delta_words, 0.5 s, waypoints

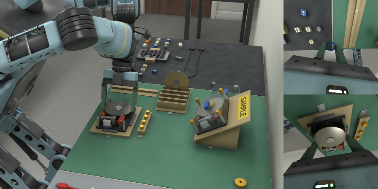R -83 719 1131, -10 91 -41, 97 0 -23, 93. L -60 693 1401, 0 100 0, -48 0 -88, 31. Base. Camera 765, 0 51 86, 100 0 0

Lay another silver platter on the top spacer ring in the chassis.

R down 4 close 10 L right 0 close 10 B500500500
